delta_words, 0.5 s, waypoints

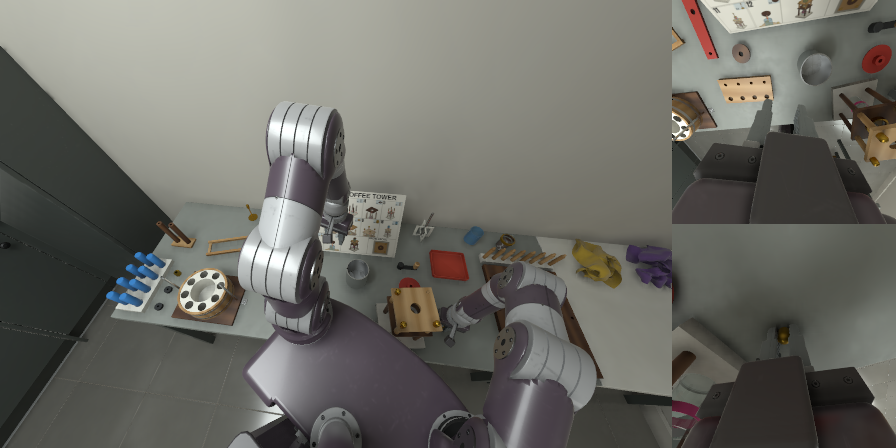R 407 946 194, 0 100 0, 93 0 -37, 17. L -2 643 402, 0 100 1, 91 0 -41, 33. Base. Head 39 54. Camera 960, 0 81 58, 100 0 0

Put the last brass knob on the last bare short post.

R left 2 up 36 away 2 close 17 L right 0 B500500500 E499500
